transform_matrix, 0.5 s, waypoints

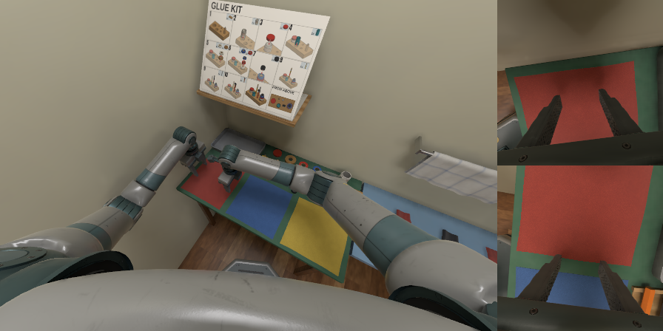R 532 132 61, 12 7 -99, 92 -39 8, 66. L 609 314 59, 10 2 -99, 92 -39 8, 66. Base. Head 6 54. Camera 128 9 799, 58 6 -81, 10 -100 0
right matrix: 0.378 0.919 0.117 0.532 0.920 -0.387 0.070 0.132 0.109 0.081 -0.991 0.061; gripper: 0.066
left matrix: 0.382 0.919 0.099 0.609 0.922 -0.386 0.021 0.314 0.057 0.083 -0.995 0.059; gripper: 0.066
base: 0.000 0.000 0.000
head: 0.099 0.947

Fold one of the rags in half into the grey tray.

right matrix: 0.383 0.922 0.049 0.548 0.919 -0.386 0.078 0.169 0.091 0.015 -0.996 0.028; gripper: 0.055
left matrix: 0.386 0.922 0.034 0.615 0.921 -0.387 0.042 0.326 0.051 0.015 -0.999 0.028; gripper: 0.055
head: 0.098 0.944
